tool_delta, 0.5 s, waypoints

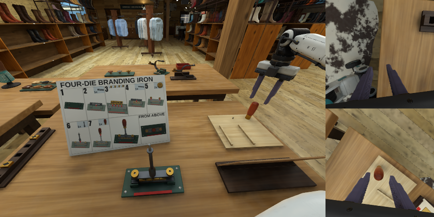R 480 304 503, 0 100 0, 53 0 -85, 54. L -393 346 34, 0 100 0, -28 0 96, 38. Base. Head -24 36. Camera 444, 0 59 81, 100 0 0

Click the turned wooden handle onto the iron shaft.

R498497529500500499500 L500500500 B500500500 E501500
